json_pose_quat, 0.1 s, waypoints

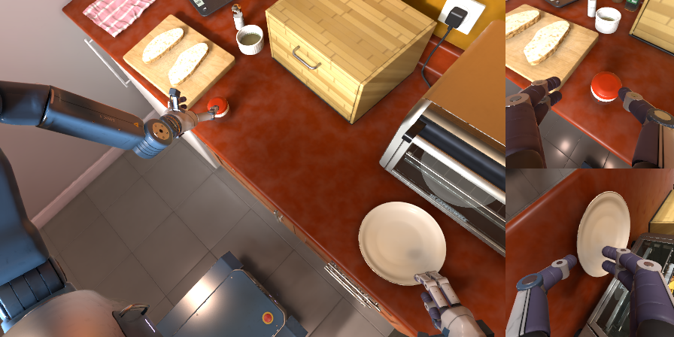R 608 -311 63, 37 56 -74, 42 61 67, 36, tips 0 -28 145, 12 25 146, -12 25 146. L 585 406 97, 67 37 -64, 48 -88 0, 82, tips 0 50 146, 12 -49 147, -12 -49 147. Camera 431 -123 830, 15 35 -92, 69 -71 -15
{"right": {"position": [0.608, -0.311, 0.063], "rotation": [0.100, 0.272, 0.892, 0.346], "gripper": 0.036, "thumb": [0.000, -0.028, 0.145], "index": [0.012, 0.025, 0.146], "middle": [-0.012, 0.025, 0.146]}, "left": {"position": [0.585, 0.406, 0.097], "rotation": [0.106, -0.878, -0.226, -0.408], "gripper": 0.082, "thumb": [0.000, 0.050, 0.146], "index": [0.012, -0.049, 0.147], "middle": [-0.012, -0.049, 0.147]}}

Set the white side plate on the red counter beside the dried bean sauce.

{"right": {"position": [0.607, -0.310, 0.061], "rotation": [0.102, 0.273, 0.893, 0.344], "gripper": 0.039, "thumb": [0.000, -0.029, 0.145], "index": [0.012, 0.028, 0.147], "middle": [-0.012, 0.028, 0.147]}, "left": {"position": [0.585, 0.407, 0.097], "gripper": 0.084, "thumb": [0.000, 0.051, 0.146], "index": [0.012, -0.050, 0.147]}}
